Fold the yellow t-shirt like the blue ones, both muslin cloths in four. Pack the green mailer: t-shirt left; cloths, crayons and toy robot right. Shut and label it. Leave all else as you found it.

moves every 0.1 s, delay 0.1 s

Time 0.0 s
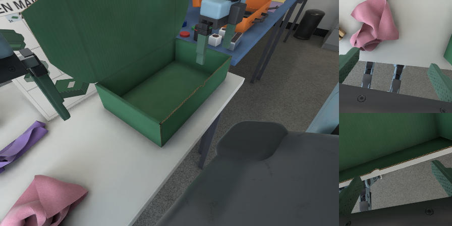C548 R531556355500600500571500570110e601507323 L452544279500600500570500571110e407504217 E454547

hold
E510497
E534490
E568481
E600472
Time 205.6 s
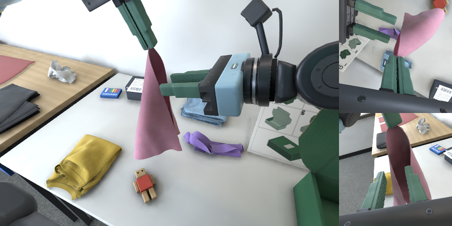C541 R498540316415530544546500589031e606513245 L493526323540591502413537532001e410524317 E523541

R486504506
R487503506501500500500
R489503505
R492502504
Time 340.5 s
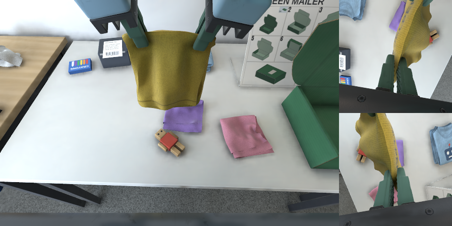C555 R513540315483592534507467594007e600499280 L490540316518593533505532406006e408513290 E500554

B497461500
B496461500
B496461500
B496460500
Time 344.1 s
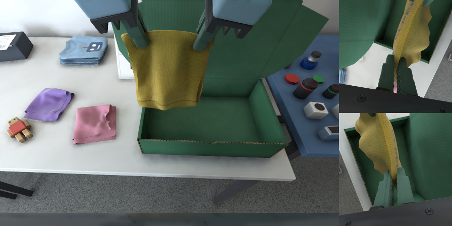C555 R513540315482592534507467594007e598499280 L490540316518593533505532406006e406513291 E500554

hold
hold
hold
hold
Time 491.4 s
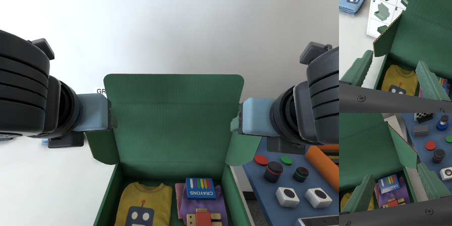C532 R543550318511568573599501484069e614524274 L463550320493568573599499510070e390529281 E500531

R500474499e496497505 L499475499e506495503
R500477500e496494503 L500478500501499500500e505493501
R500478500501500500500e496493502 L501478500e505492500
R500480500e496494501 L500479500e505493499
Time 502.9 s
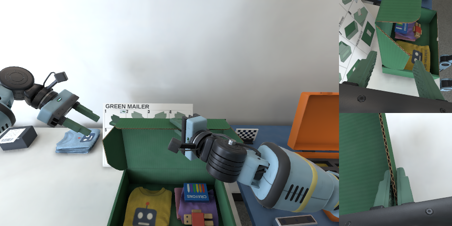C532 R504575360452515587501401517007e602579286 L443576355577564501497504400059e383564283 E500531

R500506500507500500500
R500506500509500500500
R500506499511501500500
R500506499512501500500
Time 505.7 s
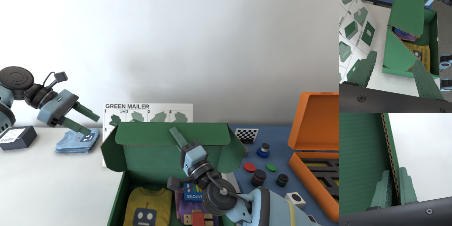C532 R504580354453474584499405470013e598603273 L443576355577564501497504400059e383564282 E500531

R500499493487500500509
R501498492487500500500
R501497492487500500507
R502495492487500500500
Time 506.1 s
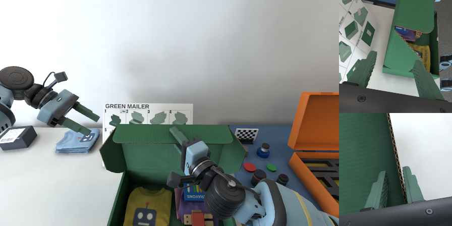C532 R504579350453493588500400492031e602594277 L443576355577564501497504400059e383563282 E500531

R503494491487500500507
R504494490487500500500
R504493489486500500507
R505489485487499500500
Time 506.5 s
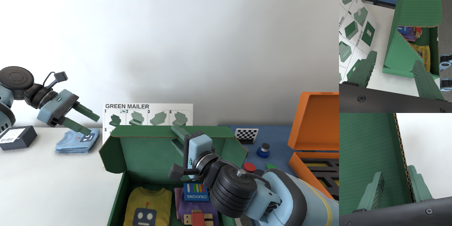C532 R505577347453508588500400510038e604589279 L443576355577564501497504400059e383563282 E500531

R508485481487498501508
R513482477487497501500
R517480475487497501506
R520484478487497501500
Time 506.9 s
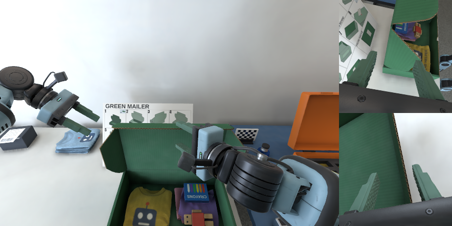C532 R508571338450525583501404529053e609580281 L443576355577564501497504400059e383563282 E500531

R521490485487497501500
R522496492487498502500
R524499497487498503500
R526500499488498503500
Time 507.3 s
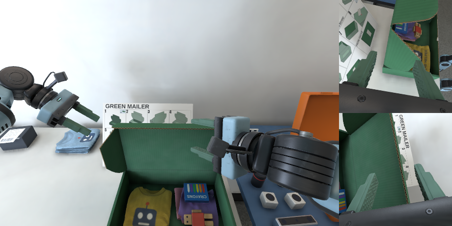C532 R517566331447539575502412547059e618571277 L443576355577564501497504400059e383564282 E500531

R528501500488498503500
R529502500487498503500
R531502500487498503500
R531502501487498503500 L500500500
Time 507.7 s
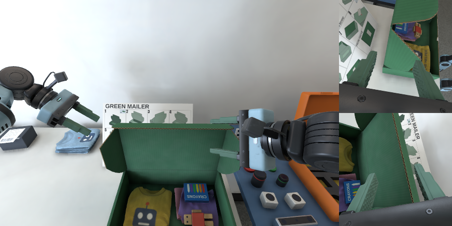C532 R531566331442550564504424565059e631564264 L443576355577564501497504400059e383564282 E500531

R531501501487498503500
R529501501487499503500
R528501501487499503500
R526502501487498503500
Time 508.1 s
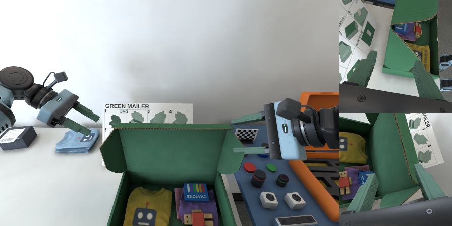C532 R543566331438558553506436576059e635561258 L443576355577564501497504400059e383563282 E500531

R523502502487498503500
R520501502487498503500
R516502503487498503500
R514504507488499503500
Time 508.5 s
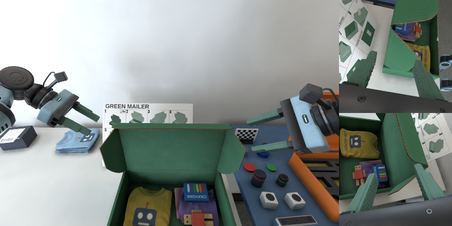C532 R554567331433564537506454589059e637560255 L443576355577564501497504400059e383563282 E500531

R513506511488499503500
R513509516487498503500e491501515
R512511521487498503500
R510513523488499503500
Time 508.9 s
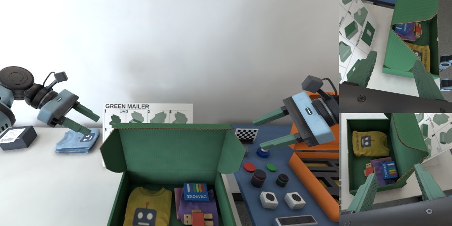C532 R559569335429566525506470595059e634561259 L443576355577564501497504400059e383563282 E500531

R508515524488499503500
R507513523489499502500
R506511521491499502500
R504509517494499501500
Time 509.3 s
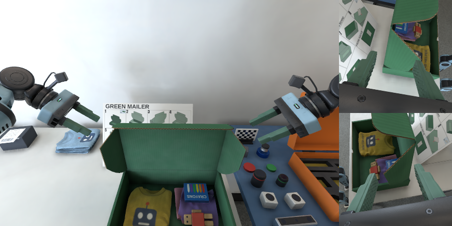C532 R563575345425566511504488599059e627563269 L443577355577564501497504400059e383564282 E500531

R502507512495500501500
R501503506
R500501502499500500500
hold
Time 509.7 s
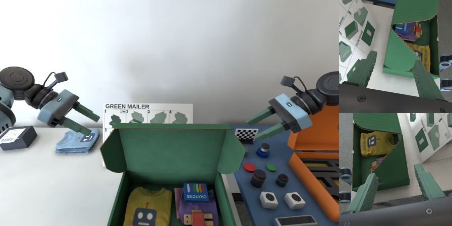C532 R564578351424564505504496600059e622564275 L443577355577564501497504400059e383564282 E500531

hold
R500503500 L500504501
R500506501501500500503 L500508501500500500503
R500510501 L500511501
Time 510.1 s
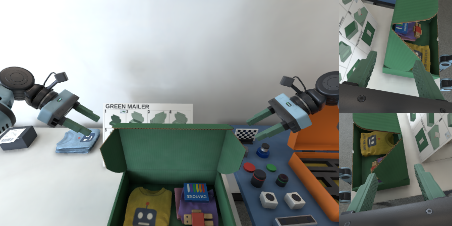C532 R564579351424565505503496600059e622564275 L443577355577564501497504400059e383564283 E500531

R499511502 L501512501
R499513502 L501514501
R498514502 L502516501500501500503
R497514501 L503516501
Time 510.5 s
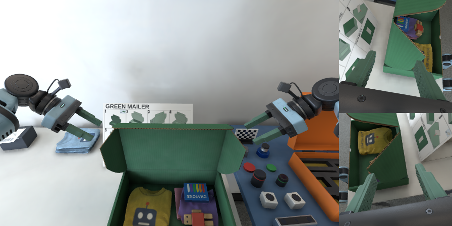C532 R564583351424565506503495600062e622566275 L443582356577564501497504400062e384566282 E500531

R497513501501500500504 L503515501
R496512502 L504513500
R496511501e499502501 L504512500500500500503
R495510501e499501501 L505510501
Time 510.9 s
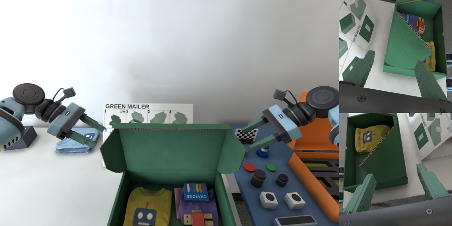C532 R562590352424564506503495600066e621569275 L445589356577564500496504400068e385570282 E500531

R494508501e499502501 L507510501
R490509501 L510509500
R487507501 L513507499
R485504501 L515504500501500500500
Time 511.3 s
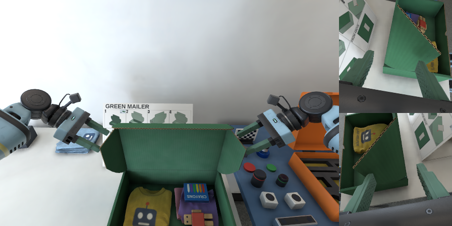C532 R559593353424565506503495600066e620570275 L449594356577564500496504400068e386572282 E500531

R485503500 L515503500
R484502500 L515502500
R485501501 L515501500e503499503
R485501501 L515501500
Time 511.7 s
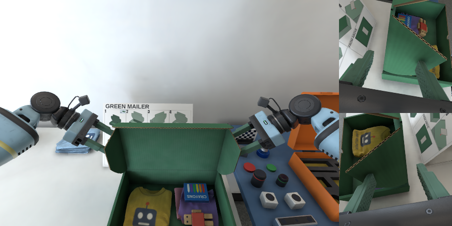C532 R552594353424565506503495600067e618571277 L455595356577564500496505400068e388573284 E500531

R485501501 L515501500
R486500500 L514500500
R488500500 L512500499
R491500500 L509500500
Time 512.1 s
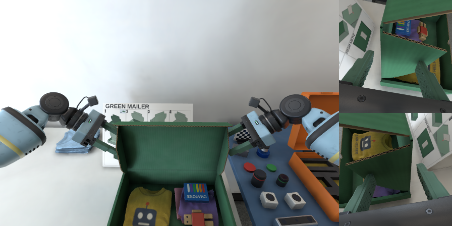C532 R547595353424565506503495600066e616572278 L460595356577564500496505400068e389573285 E500531

R493500500 L507500500
R495500500
hold
hold
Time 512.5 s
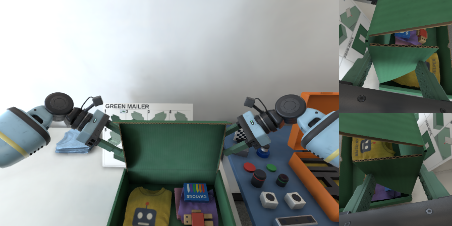C532 R544595353424565506503495600067e615572279 L463595355577564500496505400068e390573285 E500531

hold
R500501497502500501497 L500501498501499500497
R499501494503500501494 L501501495503499500494
R499502491504500500500 L501501491505499500500
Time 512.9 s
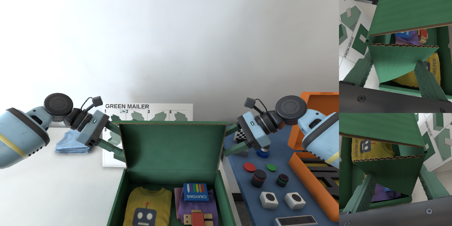C532 R544595352424564507503493600061e616573278 L463595355577564501497506400062e390573285 E500531

R499502489506500500500e512500488 L501502489506500500497
R499503487507499500500 L500503488507500500500
R500504486508500500496 L500504487508500500500
R499505486509500500500 L500505486508500499500
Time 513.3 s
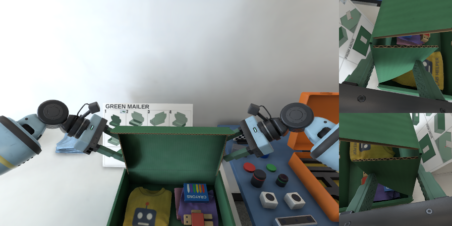C532 R543596348424563513503484599057e620573274 L463596350576564508497516401059e385575280 E500531

R499505486509500500500 L500505486509500499497
R499505487509500500500 L500505487509500500500
R500506488508500500500 L500505488509500500500
R500507488508500500500 L500506489509500500500
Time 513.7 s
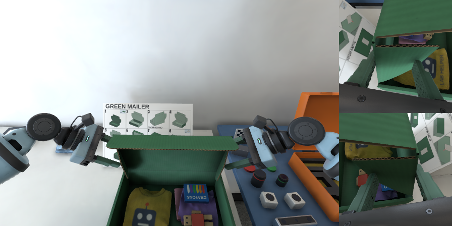C532 R543599341424561522503469595057e627575265 L463598344577561518497531405056e377578271 E500531

R499507488509500500500 L500507489509500500500
R499507489509500500500 L501507489509500500500e489501485
R499507489509500500500 L501507489509500500500e489500486
R499508489509500500500 L500508490508500499500
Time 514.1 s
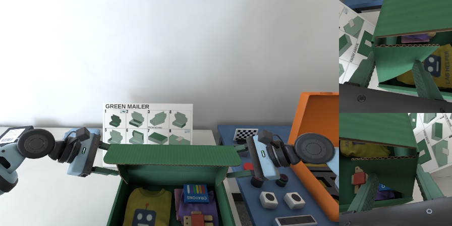C532 R543601337424558530503458590057e630576260 L463601340577559525497542409056e374579266 E500531

R499509489509500500500 L500508490508500499500
R499508490508500500500 L500508490509500500500
R499509491508500500500 L501508490509500500500
R499509491509500500500 L501509491509500500500
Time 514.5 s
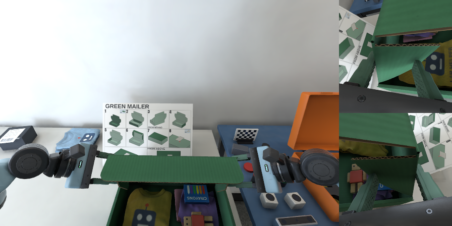C532 R543604333424554537503446584057e634577253 L463604335577554533497554416056e370580260 E500531

R499509491509500500500 L501509491509500500500
R500510491509500500500 L500510491509500500500
R500510492509500500500 L500510492509500499500
R500510492509500500500 L500510492509500499500
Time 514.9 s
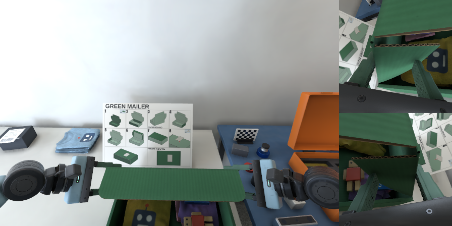C532 R543608329425549544502435576057e636577248 L463608331577549540498565424056e367581254 E500531

R499510493509500500500 L500511492509500500500
R499511493508500500500 L500511493509500500500
R499510493508500501500 L501511494508500500500
R500510494509500501500 L501511494508500500500
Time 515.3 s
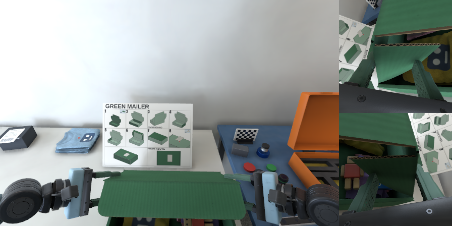C532 R543613325425542551502424565057e637579242 L463613328578542547498576435056e365582248 E500531

R500511494509500500500 L501511494508500500500
R499510495508500500500 L500510495508500499500
R499508496506500500500 L500508496507500499500
R499506497505500500500 L500507497505500500500
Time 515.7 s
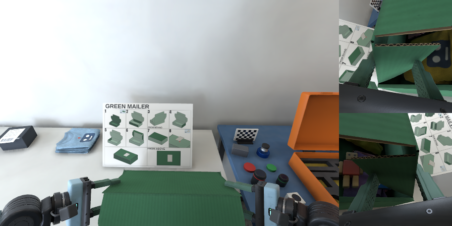C532 R543617323425536555502418557057e638580240 L463617326578536551498582443056e364584245 E500531

R499505498504500500500 L500506498503500500500
L500504499502500500500
hold
hold
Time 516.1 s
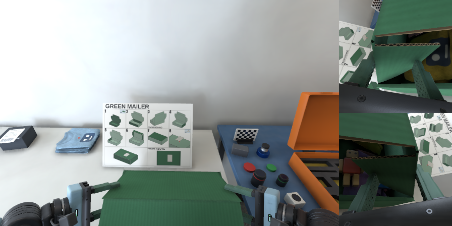C532 R543619322425534556501415553057e637581239 L463619325578534552498585447056e364585244 E500531

E500502
E500519
E500546
E500572
E500583
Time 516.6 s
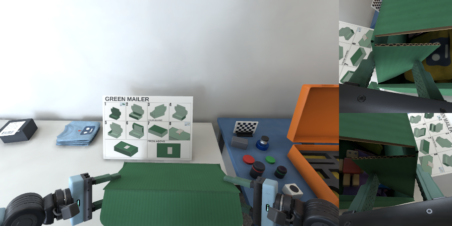C536 R543617323425534556501415553057e637579239 L463617325578534552498585447056e364583244 E500535

E500570
hold
hold
hold
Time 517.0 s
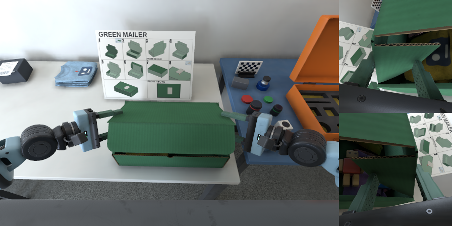C553 R543611326425534556501415553057e637573242 L463611329578534552498585447057e364576248 E500553

hold
hold
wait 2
R500500501500499499500e501495503 L498499498
R501500501500498496500e502492505 L494498496
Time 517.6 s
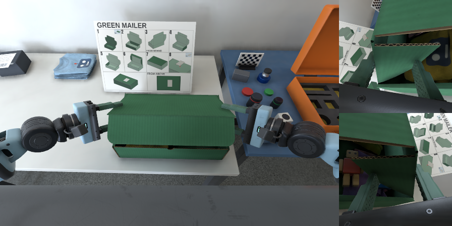C554 R543610327425534556501415553057e637572243 L463610329578534552498585447057e364576248 E500554

R502499501500497493500 L491497494
R502500500500496492500 L489496493500500500497
R502499500500494491500 L488493493
R503499500500493489500 L487493493
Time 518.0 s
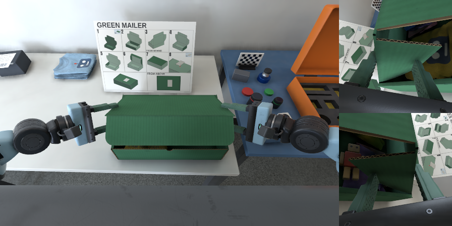C554 R543610327426541553492415553057e638569245 L459609327578534552498585447053e362572246 E500554

R503500500499493488500 L490492494
R502501500499494489500 L493492496499500499493
R501502500500495492500 L496493499495500501500
R500502500500497496500 L498493501491499503492e498485508
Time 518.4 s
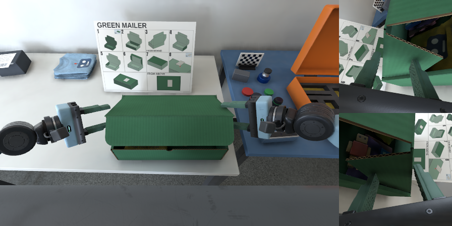C554 R545610327429554545471419551057e638567249 L454605324578535552498584446046e359565243 E500554

L499491504489498504500
L498491506488498505493
L498491508487498505500
L498490510487497505492
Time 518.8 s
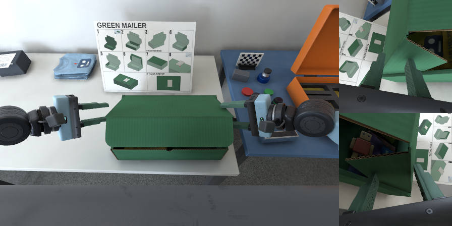C554 R545610327429556543468420551057e638567249 L454602326575547548495575434031e358562246 E500554

L499491511488497505500
L499493510488498505494
L499495509487498505500
L499497509487498506496
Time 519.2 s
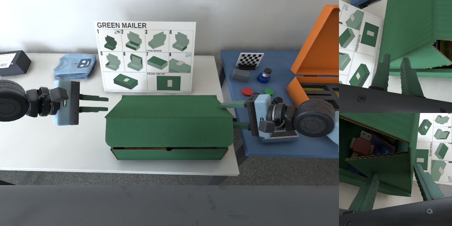C554 R545610327429556543468420551057e638567249 L453598331568562539492559420017e362563255 E500554

L502498509488498506500
L506499508488498505497
L512500508487497505500
L516501508487497505500
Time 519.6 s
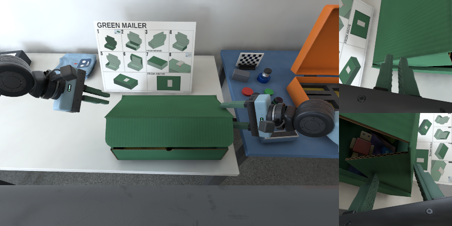C554 R545610327429556543468420551057e638567249 L454597334562573529491544411010e366564262 E500554

L519501509488498505500
L521501509488498505496
L523500508487498505500
L524501507487498505495e528495531
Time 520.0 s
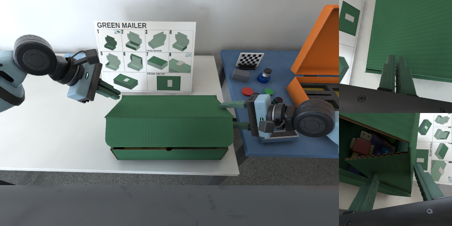C554 R545610327429556543468420551057e638567249 L462597337555582517491526404003e376565276 E500554

L524500507488497505500
L524501506489497505500
L526503506491498504500
L529504506493499503500
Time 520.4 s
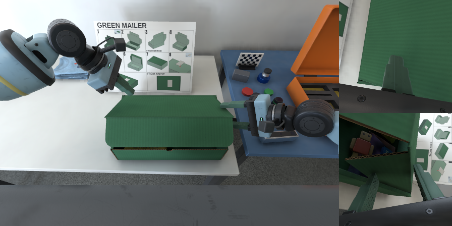C554 R545610327429556543468420551057e638567249 L474598340548588501494505400000e392564291 E500554

L532507506494499502500
L534510507494499502500
L530512505494499503500
L524513503495499503500
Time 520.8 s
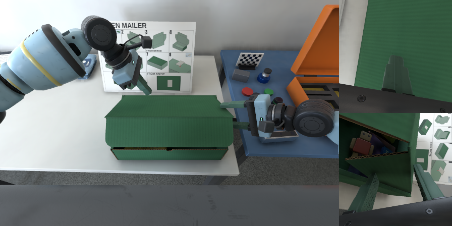C554 R545610327429556543468420551057e638567249 L487601343545589494495496400000e403564297 E500554

L515513502496499502500
L507512499497499501500
L502512496
L500511494
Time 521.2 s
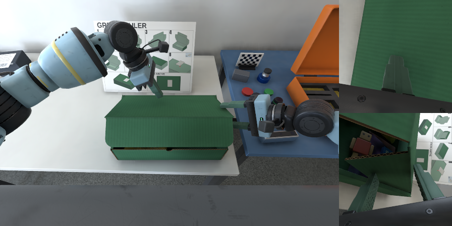C554 R545610327429556543468420551057e638567249 L494607343542590489497489401000e412567300 E500554

L500506495
hold
L500500500
hold
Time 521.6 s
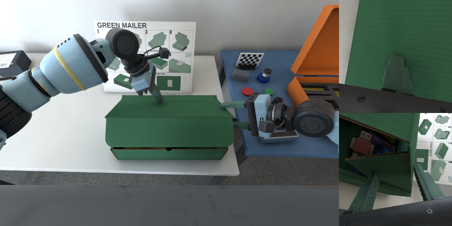C554 R545610327429556543468420551057e638567249 L494609341542590489497489401000e411568299 E500554

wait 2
R505497497498501499497 L499500498
R510494495495502499500 L497500495
R514491494493502498495 L496499493
R514490493491503498490 L496500492499500500500
